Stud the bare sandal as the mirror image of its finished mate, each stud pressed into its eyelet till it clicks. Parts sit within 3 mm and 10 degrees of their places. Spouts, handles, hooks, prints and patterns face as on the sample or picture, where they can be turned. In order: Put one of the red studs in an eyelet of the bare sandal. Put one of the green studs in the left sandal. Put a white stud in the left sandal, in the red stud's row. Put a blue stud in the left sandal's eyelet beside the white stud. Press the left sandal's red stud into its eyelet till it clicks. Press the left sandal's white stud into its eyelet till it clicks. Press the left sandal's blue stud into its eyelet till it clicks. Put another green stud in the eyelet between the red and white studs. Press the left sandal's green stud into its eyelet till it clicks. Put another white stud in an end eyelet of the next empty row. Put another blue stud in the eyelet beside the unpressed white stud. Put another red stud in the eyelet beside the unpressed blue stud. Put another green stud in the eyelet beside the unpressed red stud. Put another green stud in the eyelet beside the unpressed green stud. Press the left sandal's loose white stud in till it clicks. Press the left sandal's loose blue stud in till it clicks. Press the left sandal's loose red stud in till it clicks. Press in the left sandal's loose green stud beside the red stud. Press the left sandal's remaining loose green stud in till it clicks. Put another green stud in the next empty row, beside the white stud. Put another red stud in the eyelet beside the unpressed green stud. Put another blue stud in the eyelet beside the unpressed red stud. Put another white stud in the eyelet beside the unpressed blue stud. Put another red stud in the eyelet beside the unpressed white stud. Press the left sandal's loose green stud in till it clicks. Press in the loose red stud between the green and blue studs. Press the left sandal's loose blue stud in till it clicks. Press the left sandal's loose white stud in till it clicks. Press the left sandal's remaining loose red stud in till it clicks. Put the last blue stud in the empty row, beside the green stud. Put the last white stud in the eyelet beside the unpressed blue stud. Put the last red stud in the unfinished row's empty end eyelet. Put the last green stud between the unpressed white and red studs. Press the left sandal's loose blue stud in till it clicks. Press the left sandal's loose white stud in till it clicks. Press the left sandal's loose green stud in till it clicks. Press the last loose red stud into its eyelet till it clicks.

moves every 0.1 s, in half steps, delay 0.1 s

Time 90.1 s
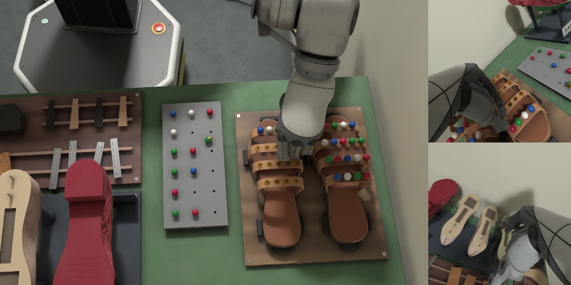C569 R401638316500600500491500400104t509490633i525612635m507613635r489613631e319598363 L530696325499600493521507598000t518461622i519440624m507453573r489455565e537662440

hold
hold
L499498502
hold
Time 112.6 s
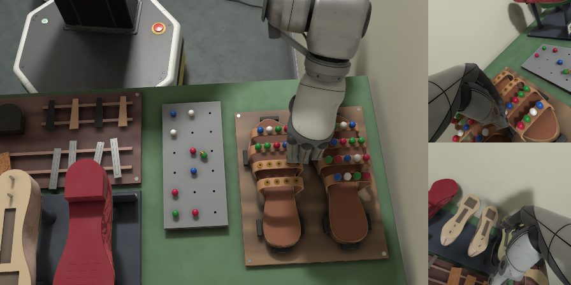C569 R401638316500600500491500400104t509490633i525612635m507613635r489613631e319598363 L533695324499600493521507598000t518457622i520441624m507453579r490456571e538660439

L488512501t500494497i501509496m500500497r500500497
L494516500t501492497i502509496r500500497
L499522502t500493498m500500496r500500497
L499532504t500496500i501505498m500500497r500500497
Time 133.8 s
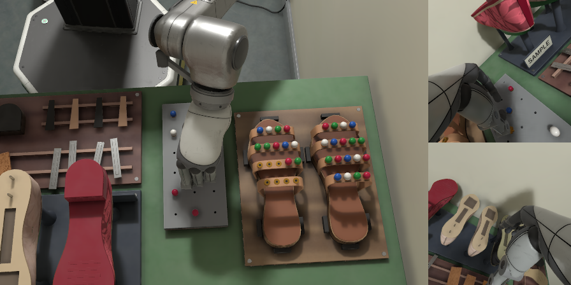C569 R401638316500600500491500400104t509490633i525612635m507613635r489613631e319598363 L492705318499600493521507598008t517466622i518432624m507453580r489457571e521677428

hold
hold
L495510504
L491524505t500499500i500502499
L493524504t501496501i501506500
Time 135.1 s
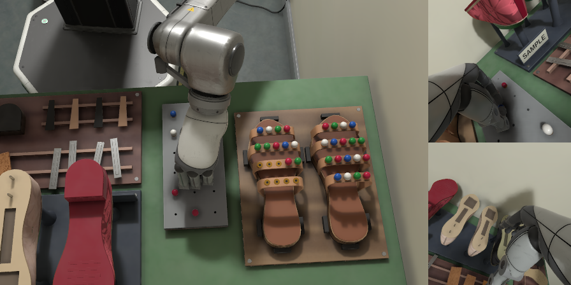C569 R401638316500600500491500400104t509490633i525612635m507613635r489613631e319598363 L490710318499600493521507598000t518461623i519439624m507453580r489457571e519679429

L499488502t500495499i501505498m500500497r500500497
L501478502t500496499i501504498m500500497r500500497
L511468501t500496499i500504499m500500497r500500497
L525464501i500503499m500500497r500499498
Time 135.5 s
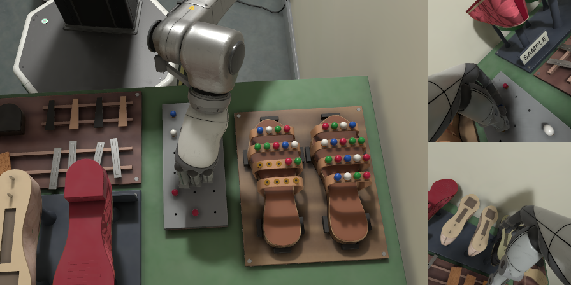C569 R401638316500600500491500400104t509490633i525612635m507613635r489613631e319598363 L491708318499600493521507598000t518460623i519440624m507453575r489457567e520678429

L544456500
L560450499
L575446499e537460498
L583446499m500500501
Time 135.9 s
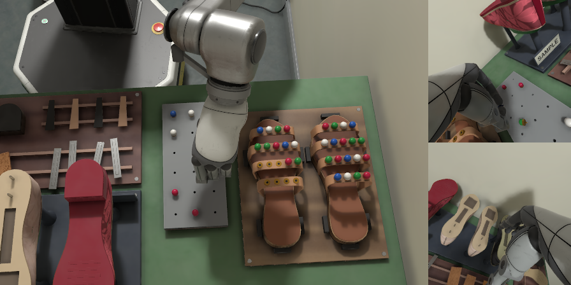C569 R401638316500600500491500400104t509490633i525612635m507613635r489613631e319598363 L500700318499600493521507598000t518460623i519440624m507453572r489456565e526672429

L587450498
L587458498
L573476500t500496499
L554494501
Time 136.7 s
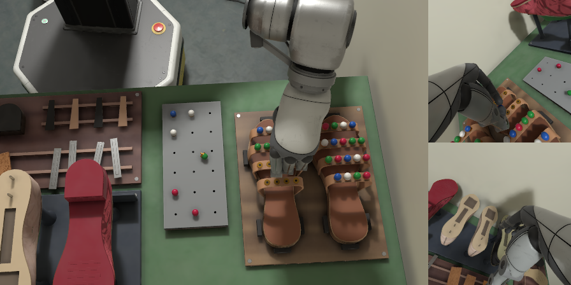C569 R401638316500600500491500400104t509490633i525612635m507613635r489613631e319598363 L526690316499600493521507598000t518460623i519440624m507453573r489456565e536660430

hold
hold
L496508501
L496516501
L497516503
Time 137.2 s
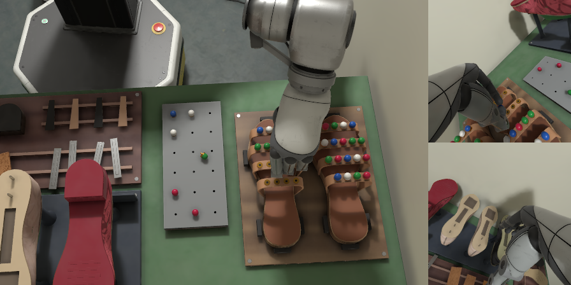C569 R401638316500600500491500400104t509490633i525612635m507613635r489613631e319598363 L526691316499600493521507598000t518460623i519440624m507453573r489456565e536660430

L499510502
L499506502
L499502502
L499502502
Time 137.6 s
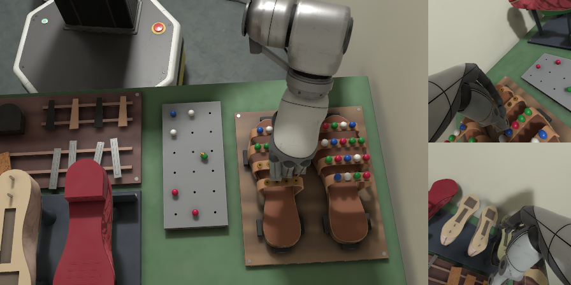C569 R401638316500600500491500400104t509490633i525612635m507613635r489613631e319598363 L526694316499600493521507598000t518460623i519440624m507453573r489456565e535661431

L499502502
hold
hold
L499496502
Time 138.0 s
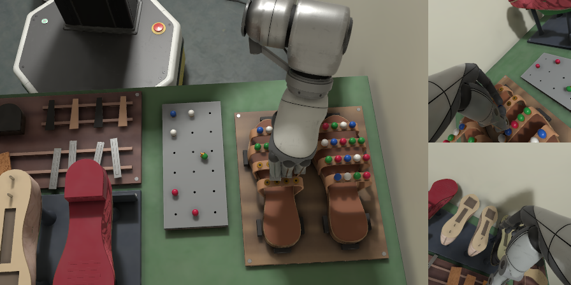C569 R401638316500600500491500400104t509490633i525612635m507613635r489613631e319598363 L526694317499600493521507598000t518460623i519439624m507453573r489456565e535662431

L497494503
L497492503t500497498
L498492501
L499492502
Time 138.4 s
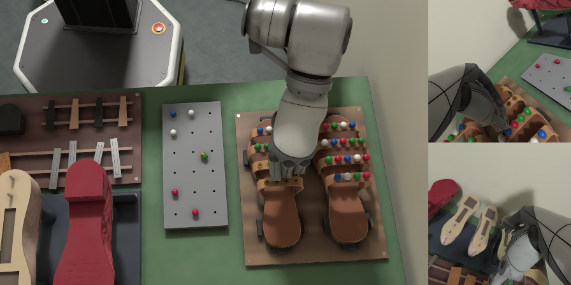C569 R401638316500600500491500400104t509490633i525612635m507613635r489613631e319598363 L526694317499600493521507598000t518460623i519439624m507453573r489456565e535662431

L497494503
Lt499497499
Lt499497499
L499498502t499497499
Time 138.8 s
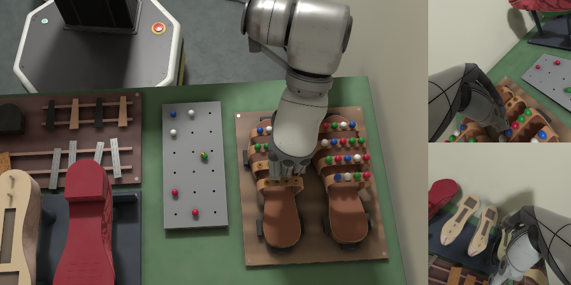C569 R401638316500600500491500400104t509490633i525612635m507613635r489613631e319598363 L526693317499600493521507598000t518460622i519439624m507453573r489456565e535661431

L499500502t499497499
L499504502t499497499
L499504502t499497499
Lt499497499
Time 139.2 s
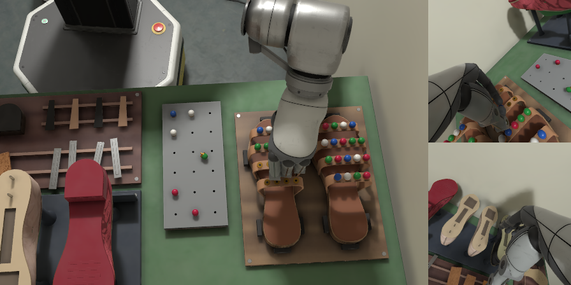C569 R401638316500600500491500400104t509490633i525612635m507613635r489613631e319598363 L526694317499600493521507598000t518460622i519439624m507453573r489456565e535662431

L497498503t499497499
Lt499497499
Lt499497499
Lt499498499i500502499
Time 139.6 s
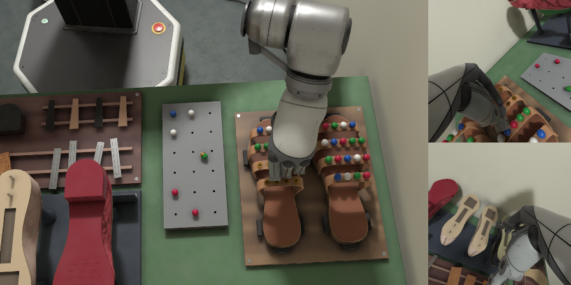C569 R401638316500600500491500400104t509490633i525612635m507613635r489613631e319598363 L526695317499600493521507598000t518460622i519439624m507453573r489456565e535662431

Lt500499500i500501500
L499498502t500501500i500499500
hold
Lt500502500i500499500
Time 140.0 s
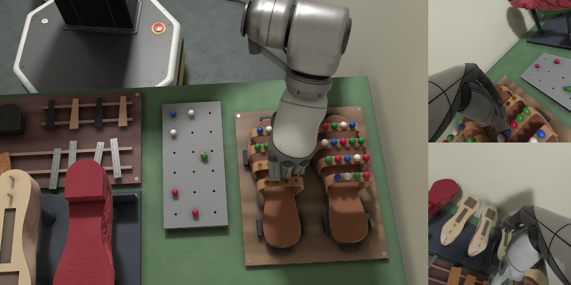C569 R401638316500600500491500400104t509490633i525612635m507613635r489613631e319598363 L526695317499600493521507598000t518460622i519439624m507453573r489456565e535662431

Li500498500
L499496502
L499490502t499504500i499495500m500500502r500500502
L495482504i499495500m500500504r500501504
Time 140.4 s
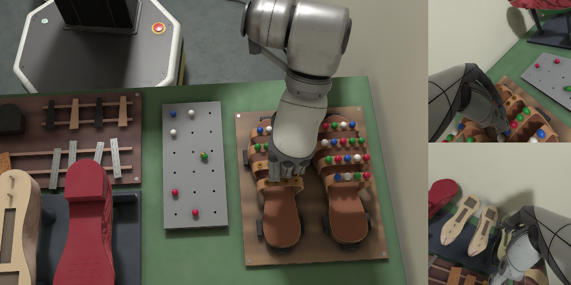C569 R401638316500600500491500400104t509490633i525612635m507613635r489613631e319598363 L526695317499600493521507598001t518462622i519437624m507453573r489456565e535662431

L485482513m499500505r500501505
L474488524m499500502
L459500537t500501500m500500502r500500502
L444510545m500500502r500500501
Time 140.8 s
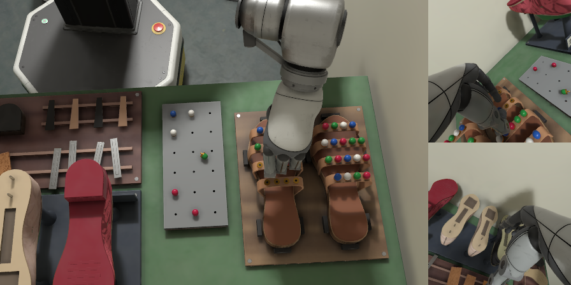C569 R401638316500600500491500400104t509490633i525612635m507613635r489613631e319598363 L523692319499600493521507598007t517465622i518432624m507453578r489457570e536662433

L434518552r500500501
L431522555m500500502e474540541
L429526558
L431528557
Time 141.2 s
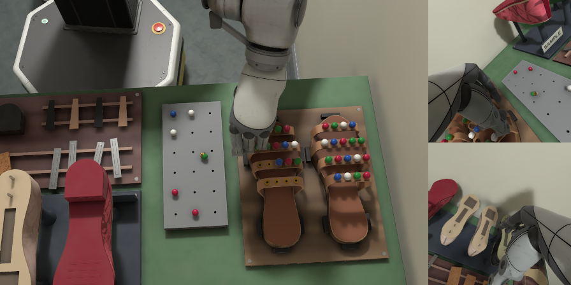C569 R401638316500600500491500400104t509490633i525612635m507613635r489613631e319598363 L510696330499600493520507598007t517466622i518432624m507453579r489457571e532668442

L431530557
L433530555
L444524545
L459516533
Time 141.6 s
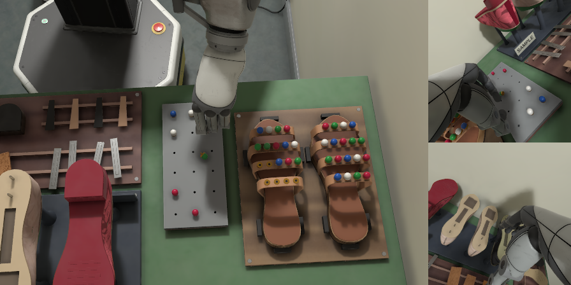C569 R401638317500600500491500400104t509490633i525612635m507613635r489613631e319598363 L496702341499600493520507598007t517466622i518432624m507453580r489457571e526676451

L476510519
L490504509
hold
hold
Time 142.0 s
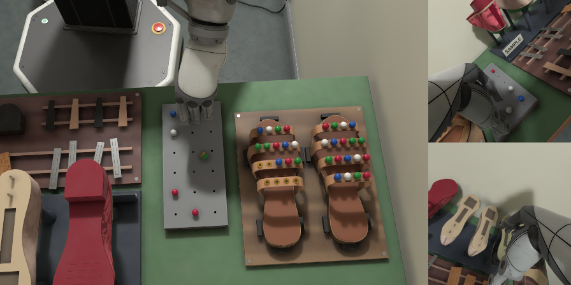C569 R401638316500600500491500400104t509490633i525612635m507613635r489613631e319598363 L490705346499600493521507598007t517466622i518432624m507453580r489457571e523679455

hold
L492512502
L487524504t500498500i500503500
L491524505t501495500i501506500
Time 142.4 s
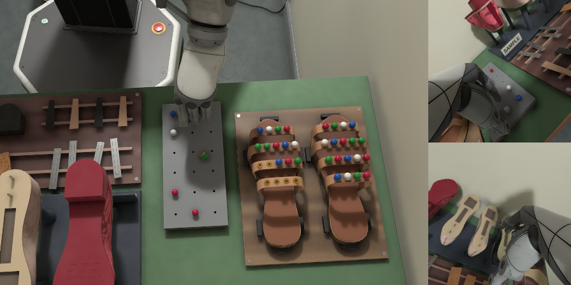C569 R401638316500600500491500400104t509490633i525612635m507613635r489613631e319598363 L489707346499600493521507598007t517466622i518432624m507453580r489457571e522679455

L497514503
L499508502t501495500i501506500
Lt501495500i501506500
Lt501495500i501506499
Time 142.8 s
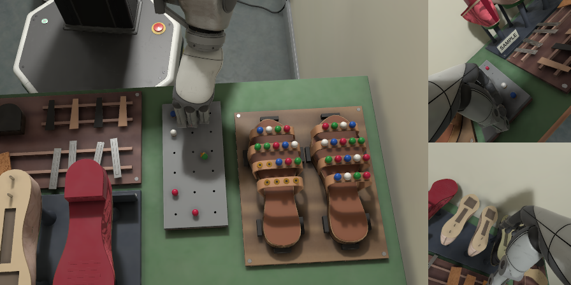C569 R401638316500600500491500400104t509490633i525612635m507613635r489613631e319598363 L489710346499600493521507598000t518461622i519438624m507453580r489457571e520681456

Lt500498499i500503498
Lt500495497i500505496m500500497r500499497
Lr500500497
Lt501493498i501506498m500500496r500500497
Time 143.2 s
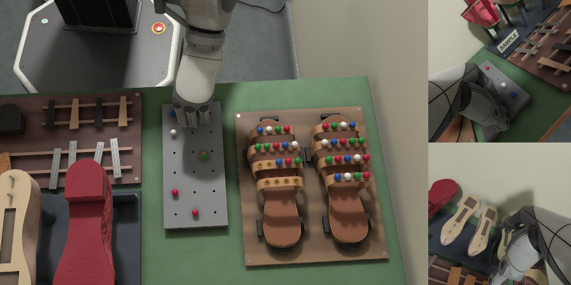C569 R401638316500600500491500400104t509490633i525612635m507613635r489613631e319598363 L489710346499600493521507598000t518461622i519439624m507453579r489456569e520681456

Lt501493498m500500497r500500497
Lt501494498i501505498m500500497r500500497
L499496502t501495499m500500497r500500497
L498494501m500500497r500499498
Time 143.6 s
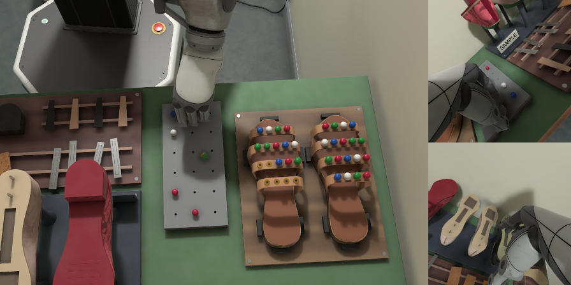C569 R401638317500600500491500400104t509490633i525612635m507613635r489613631e319598363 L489710346499600493521507598000t518460622i519439624m507453575r489456566e520681456

L498492501
L499488502i500504498
L499484502t500496498
L503482497m500500501r500500501
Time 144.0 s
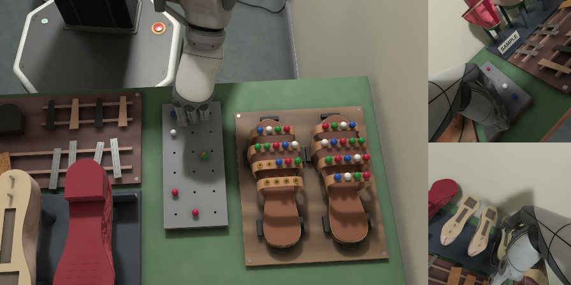C569 R401638316500600500491500400104t509490633i525612635m507613635r489613631e319598363 L489709346499600493521507598000t518460623i519440624m507453572r489455564e521680456

L513476488i501503499
L528470475
L539466464
L549464455
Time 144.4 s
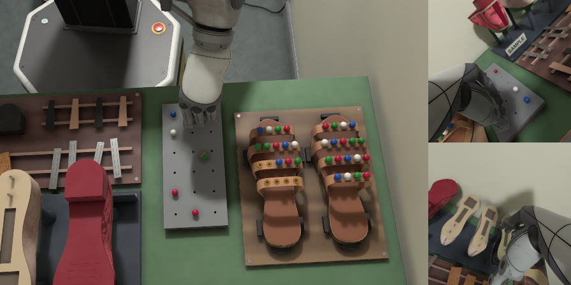C569 R401638316500600500491500400104t509490633i525612635m507613635r489613631e319598363 L493704342499600493521507598000t518460623i519440624m507453573r489455565e524678452

L558460450
L564460446
L563460444
L563462444e518470447
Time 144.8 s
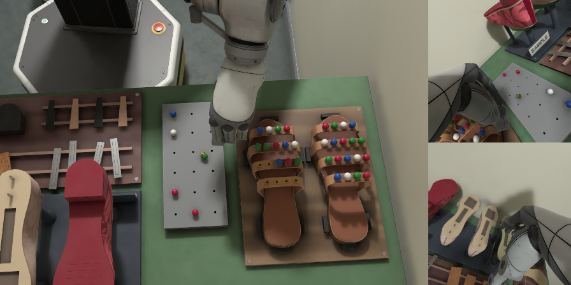C569 R401638316500600500491500400104t509490633i525612635m507613635r489613631e319598363 L506696331499600493521507598000t518460623i520440624m507453573r489455565e531670443

L563466444
L556474450
L543484463
L528492475
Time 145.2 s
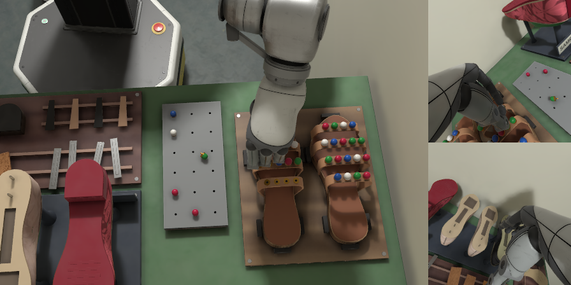C569 R401638316500600500491500400104t509490633i525612635m507613635r489613631e319598363 L519690319498600494521507598000t518460623i520440624m507453573r489455565e534663432

L513496488
L503498497
hold
hold
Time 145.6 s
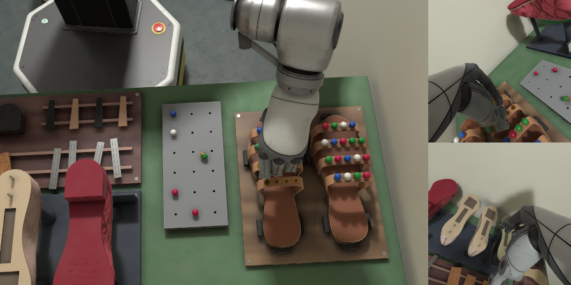C569 R401638316500600500491500400104t509490633i525612635m507613635r489613631e319598363 L522690316499600493521507598000t518460623i520440624m507453573r489455565e535661429

L499508504
L500516506
L497516505
L497508503
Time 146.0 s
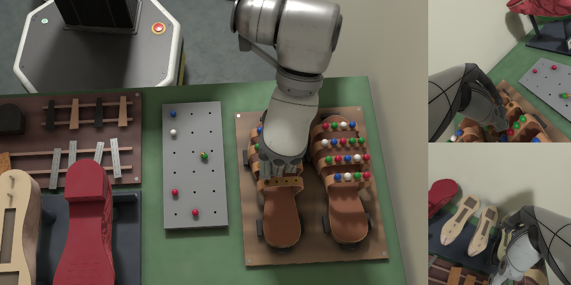C569 R401638316500600500491500400104t509490633i525612635m507613635r489613631e319598363 L522693317499600493521507598000t518460623i520440624m507453573r489455565e535662430

L499504502
L499504502
hold
hold
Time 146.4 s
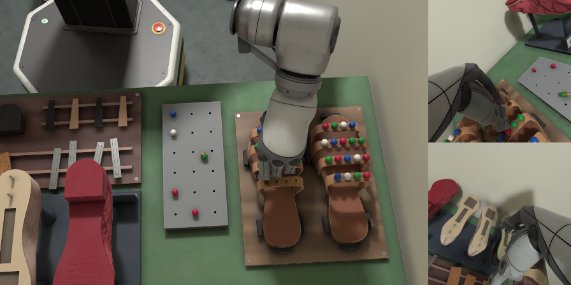C569 R401638317500600500491500400104t509490633i525612635m507613635r489613631e319598363 L522694317499600493521507598000t518460622i520439624m507453573r489455565e534663430

hold
L501500502
L499498502
L499496502
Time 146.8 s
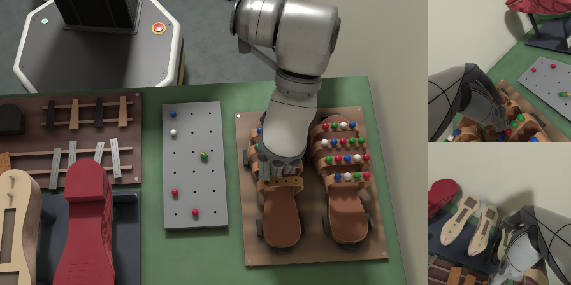C569 R401638316500600500491500400104t509490633i525612635m507613635r489613631e319598363 L522694317499600493521507598000t518460622i520440624m507453573r489455565e534663430

hold
L500494500
L498492501
L498494501
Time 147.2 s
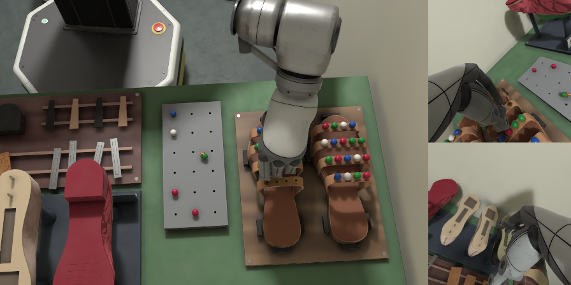C569 R401638316500600500491500400104t509490633i525612635m507613635r489613631e319598363 L522693316499600493521507598000t518460622i520439624m507453573r489455565e534663430

hold
L499500502
L499502502
L499504502
L499502502
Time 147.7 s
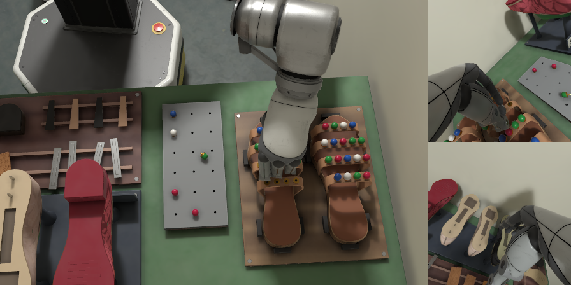C569 R401638316500600500491500400104t509490633i525612635m507613635r489613631e319598363 L522694316499600493521507598000t518460622i520439624m507453573r489455565e534663430

L499500502
hold
hold
Lt500498499i500502499
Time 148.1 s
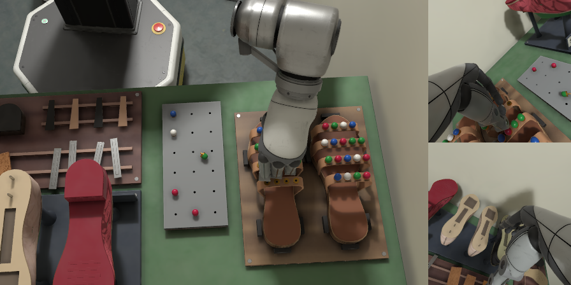C569 R401638316500600500491500400104t509490633i525612635m507613635r489613631e319598363 L522694316499600493521507598000t518460622i520439624m507453573r489455565e534663430

L499498502t500501500i500501500
Li500499500
Lt500501500
Lt500501500i500498500
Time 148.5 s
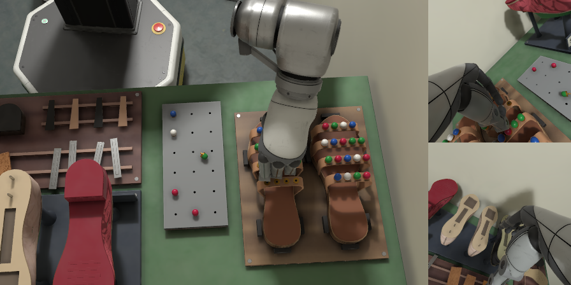C569 R401638316500600500491500400104t509490633i525612635m507613635r489613631e319598363 L522695316499600493521507598000t518461622i519439624m507453573r489455565e534663430

L499498502
L499494502t500502500i500497500
L499486502t499505500i499494500m500500502r500501502
L491480498m500500504r500501504
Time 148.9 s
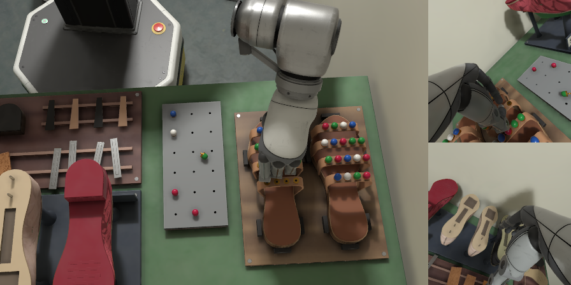C569 R401638316500600500491500400104t509490633i525612635m507613635r489613631e319598363 L523694316499600493521507598001t518462622i519437624m507453573r489455565e534663430

L479478492i499497499m500500505r500501505
L463486481m499500504
L446502472m499500503r500500502
L433518463r500500501
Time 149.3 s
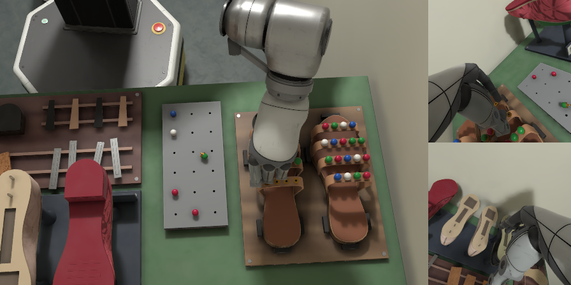C569 R401638317500600500491500400104t509490633i525612635m507613635r489613631e319598363 L517691313499600493521507598007t517466622i518432624m507453579r489457570e533663427

L426528459r500500501
L424534460m500500501
L427540463
L436538466
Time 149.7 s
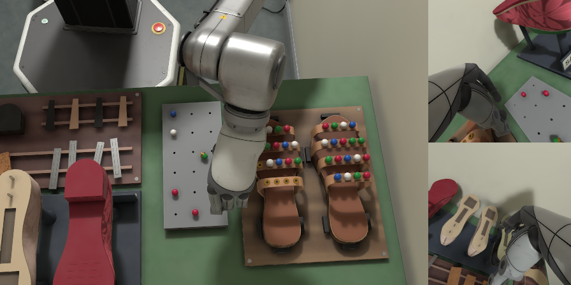C569 R401638316500600500491500400104t509490633i525612635m507613635r489613631e319598363 L502698304499600493521507598007t517466622i518432624m506453580r489457571e525668417

L451532475
L467522487
L482510495
L496502499
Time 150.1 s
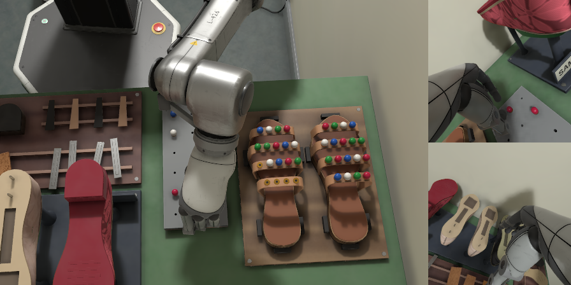C569 R401638316500600500491500400104t509490633i525612635m507613635r489613631e319598363 L493705299499600493521507598007t517466622i518432624m506453580r489457571e517673412

L499498502
hold
hold
hold
L494510502
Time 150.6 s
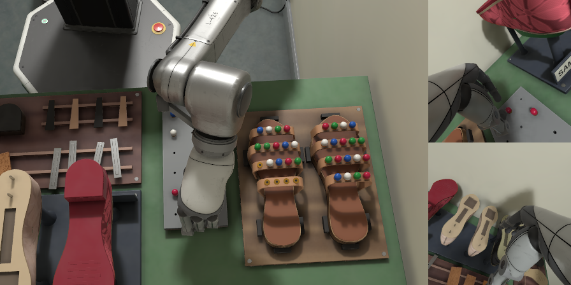C569 R401638316500600500491500400104t509490633i525612635m507613635r489613631e319598363 L492705299499600493521507598007t517466622i518432624m506453580r489457571e516673412

L490522503t500498500i500501500
L490524503t501495500i500505500
L495516504
L499506502t501495500i501505500
